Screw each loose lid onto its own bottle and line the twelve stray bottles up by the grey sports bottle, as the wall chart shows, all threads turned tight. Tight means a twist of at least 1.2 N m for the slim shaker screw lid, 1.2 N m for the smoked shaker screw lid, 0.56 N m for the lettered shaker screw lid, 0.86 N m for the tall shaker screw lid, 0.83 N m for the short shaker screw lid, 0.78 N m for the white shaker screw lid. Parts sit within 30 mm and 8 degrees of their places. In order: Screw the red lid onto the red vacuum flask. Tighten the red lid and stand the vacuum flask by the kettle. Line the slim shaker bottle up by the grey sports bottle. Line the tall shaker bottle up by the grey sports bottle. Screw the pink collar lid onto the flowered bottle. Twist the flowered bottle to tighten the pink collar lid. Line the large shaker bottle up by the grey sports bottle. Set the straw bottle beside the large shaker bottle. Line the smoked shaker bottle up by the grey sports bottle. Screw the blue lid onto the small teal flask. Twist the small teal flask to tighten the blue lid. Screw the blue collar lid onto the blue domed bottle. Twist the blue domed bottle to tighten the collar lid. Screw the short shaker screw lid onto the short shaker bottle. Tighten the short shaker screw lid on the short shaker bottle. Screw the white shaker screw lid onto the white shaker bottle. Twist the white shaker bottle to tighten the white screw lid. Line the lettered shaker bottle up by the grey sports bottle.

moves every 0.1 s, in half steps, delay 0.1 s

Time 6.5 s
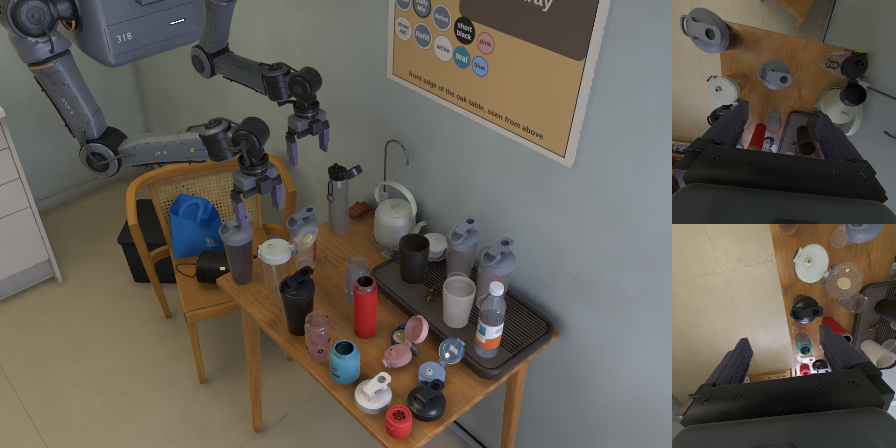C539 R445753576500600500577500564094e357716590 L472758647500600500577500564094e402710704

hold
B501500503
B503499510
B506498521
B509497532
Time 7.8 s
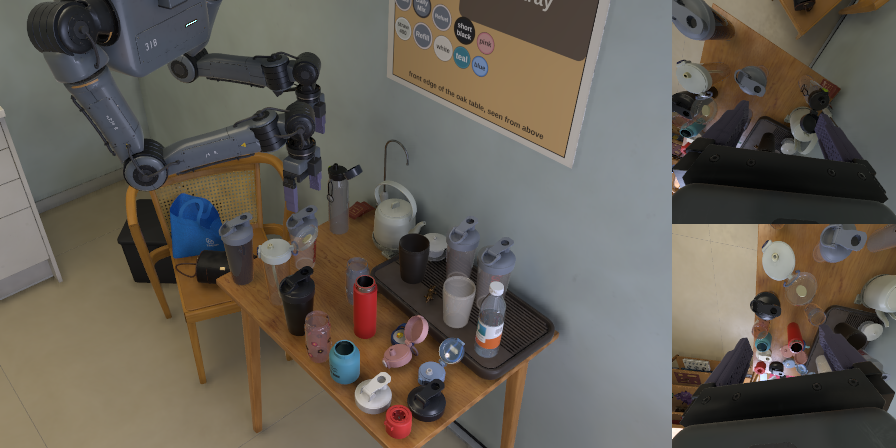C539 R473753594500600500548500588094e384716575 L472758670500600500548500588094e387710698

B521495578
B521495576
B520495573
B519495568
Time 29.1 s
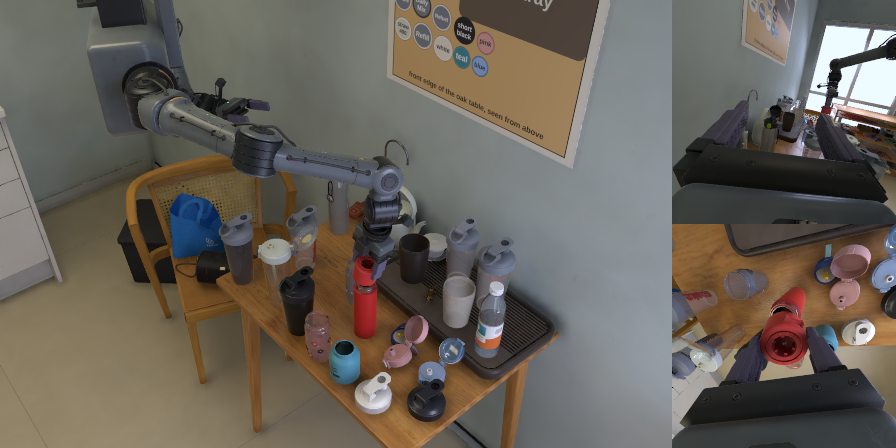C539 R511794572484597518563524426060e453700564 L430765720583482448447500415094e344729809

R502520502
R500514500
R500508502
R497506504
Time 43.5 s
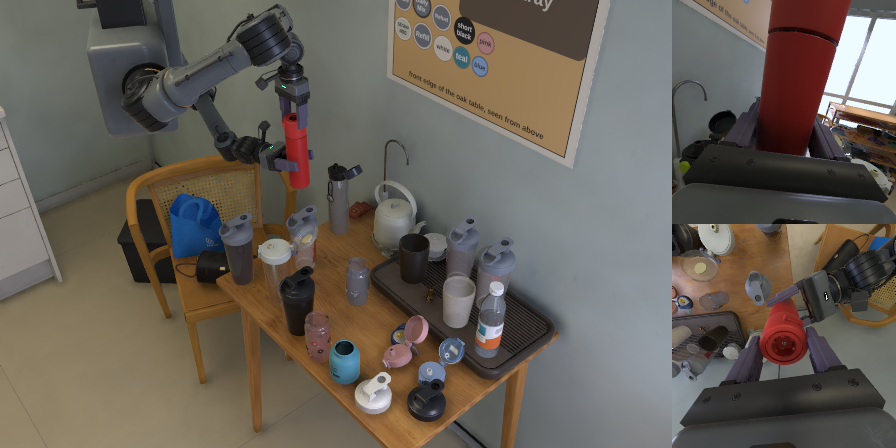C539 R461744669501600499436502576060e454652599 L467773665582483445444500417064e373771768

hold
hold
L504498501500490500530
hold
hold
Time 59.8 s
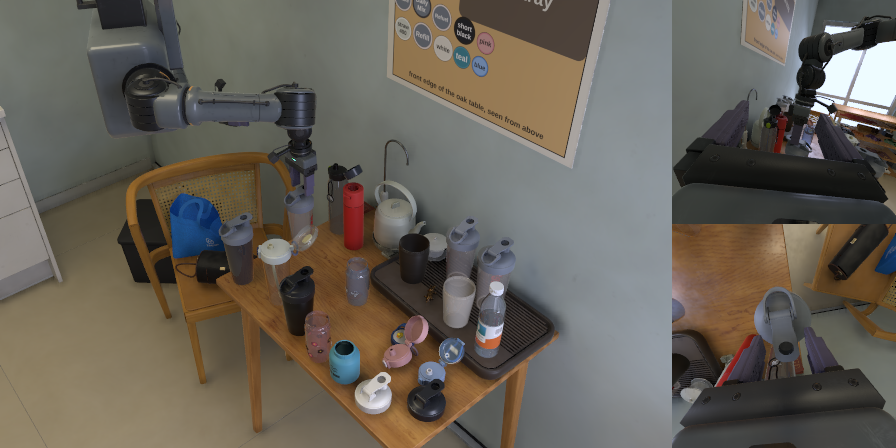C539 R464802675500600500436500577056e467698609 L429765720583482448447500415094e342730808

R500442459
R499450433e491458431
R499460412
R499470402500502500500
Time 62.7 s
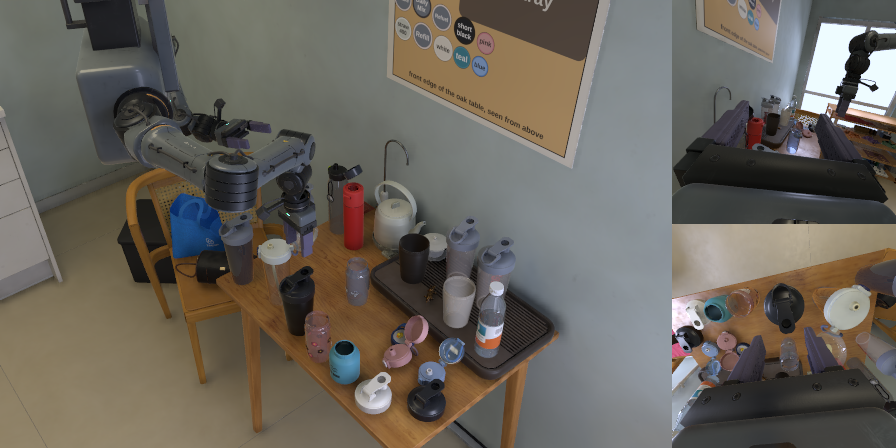C539 R467783582500600500437500577056e443689518 L433765689583482447446500416094e346730777

hold
hold
hold
hold
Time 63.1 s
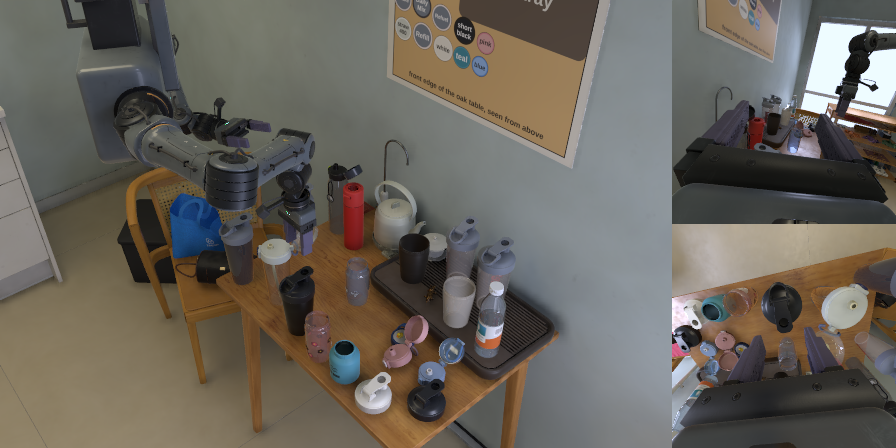C539 R467783582500600500437500577056e443689518 L433765689583482447446500416094e346730777

R500512498
R498526498
R499548496
R499568494
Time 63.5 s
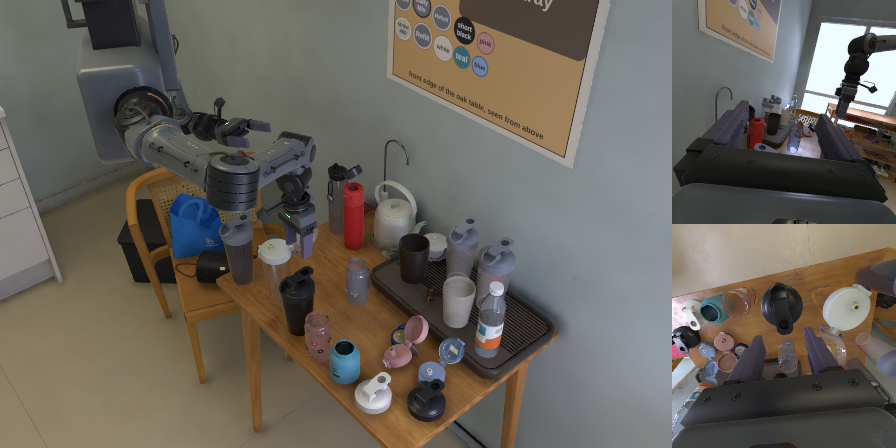C539 R466786582500600500437500577056e443690518 L433765689583482447446500416094e346730777

R499576496500502500500
R498572498
R498558498e512518511
R500544498
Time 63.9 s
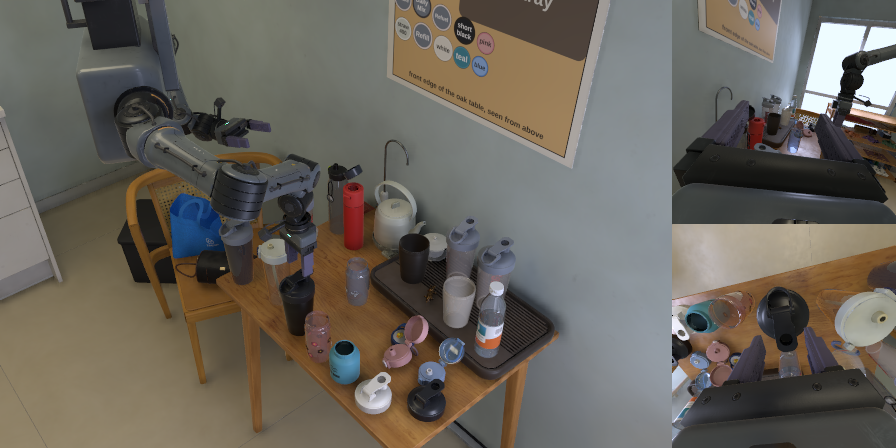C539 R466803581499600500438500578056e446697521 L433765689583482447446500416094e346730777

R502530500
R500522500
R500512500
hold
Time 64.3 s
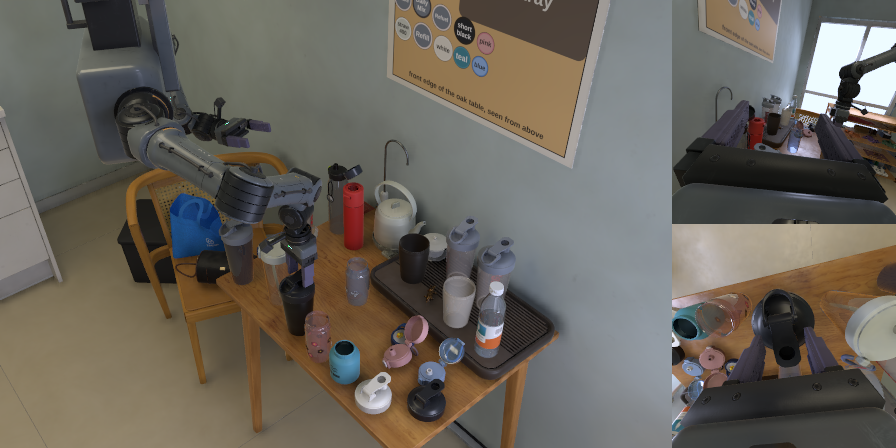C539 R466809581500600500437500578056e448699522 L433765689583482447446500416094e346730777

hold
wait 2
R498500502
hold
R500500502
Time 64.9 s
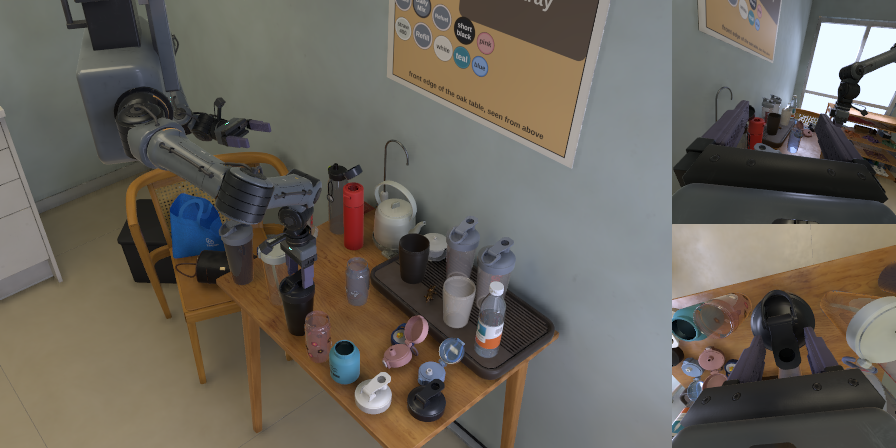C539 R466810581500600500437500578056e448699522 L433765689583482447446500416094e346730777

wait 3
R500500500500500500460
R500500500500500500460
R500500500500500500460
hold
hold
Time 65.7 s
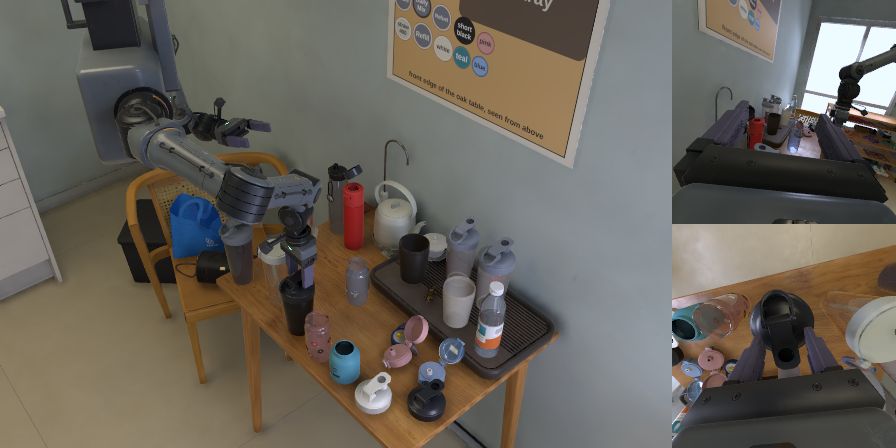C539 R466810581500600500437500578046e448699522 L433765689583482447446500416094e346730777

R500500500500500500460
R500500500500500500466
hold
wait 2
R500488500
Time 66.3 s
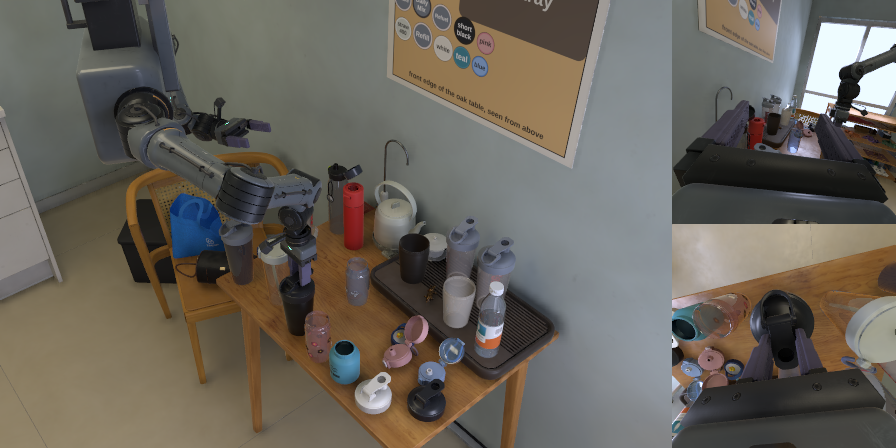C539 R466810581500600500437500578034e448699522 L433765689583482447446500416094e346730777

R500476500
R500458500
R500440500
R500422500
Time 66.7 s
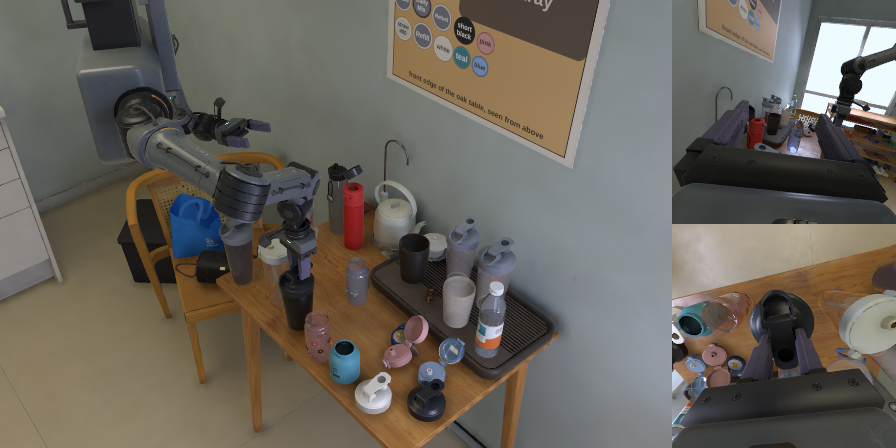C539 R466801581500600500437500578034e445696520 L433765689583482447446500416094e346730777

R502408500e483460484
R502398500e482458486
R502394500e482456488
R498396498e482442496
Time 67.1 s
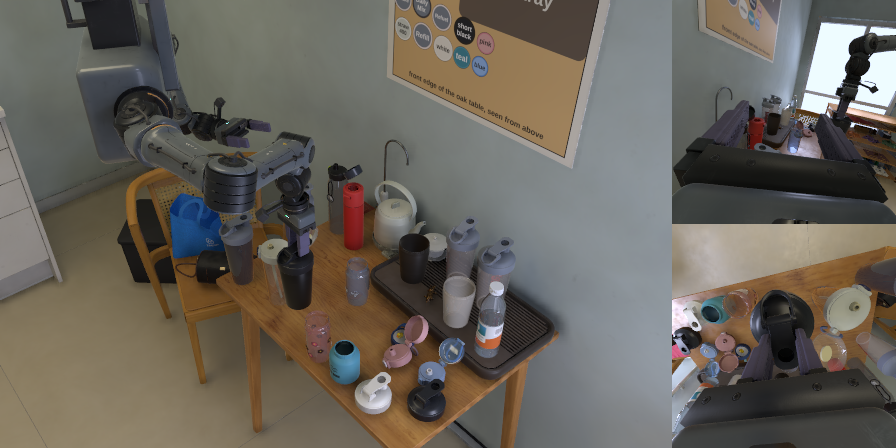C539 R466782581500600500438500578034e442690517 L433765689583482447446500416094e346730777

R500394500e480432496
R502394500e479432502
R502394502e476424505
R505396507e479426512
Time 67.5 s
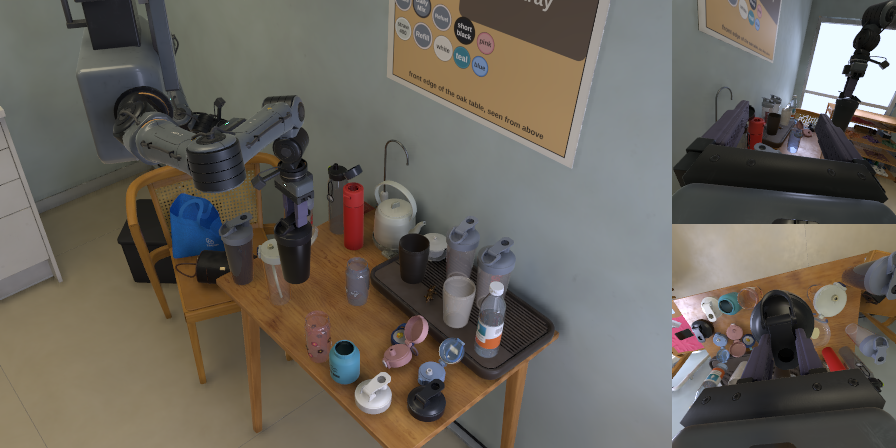C539 R466758581500600500438500578034e437676516 L433765689583482447446500416094e346730777

R511398515e483424523
R523410529500504500500e492418539
R534424544500506500500e505420556
R547450560500508500500e527440569
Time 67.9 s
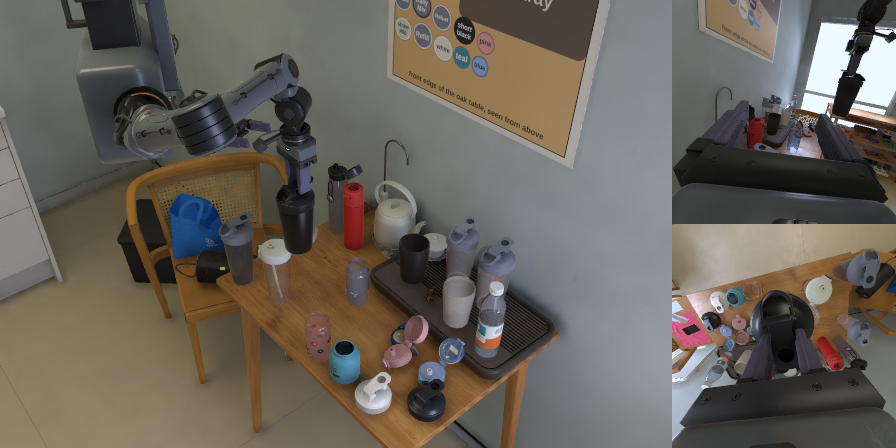C539 R471735587500600500439500580034e434654524 L433765689583482447446500416094e346730777

R556478575500510500500e545462578
R561502580500512500500e554478584
R561518582500514498500e556492585
R561528582500514498500e556502585
